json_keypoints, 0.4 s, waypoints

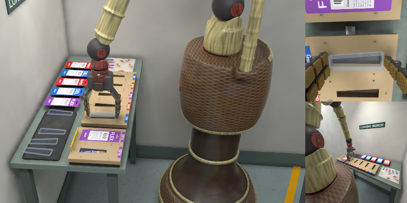R 522 228 52, -1 0 -100, 100 -3 -1, 103. Camera 339 1397 871, -1 -84 -54, -100 -1 3
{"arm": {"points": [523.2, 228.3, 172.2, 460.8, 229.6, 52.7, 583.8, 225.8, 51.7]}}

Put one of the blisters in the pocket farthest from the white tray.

{"arm": {"points": [523.3, 227.7, 164.4, 462.4, 229.0, 44.6, 583.3, 225.3, 44.1]}}
